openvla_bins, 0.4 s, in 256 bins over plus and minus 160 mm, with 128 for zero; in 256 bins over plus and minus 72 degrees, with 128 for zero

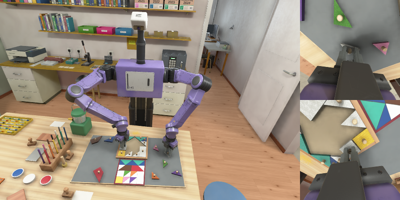R -192 326 1132, -4 86 51, -50 42 -76, 10. L 130 365 1113, -5 86 51, -69 -39 60, 23. Base. Camera 907, 4 -86 -51

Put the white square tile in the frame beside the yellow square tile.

127 132 129 128 128 128 22 128 129 128 128 128 128 63 128 128 128
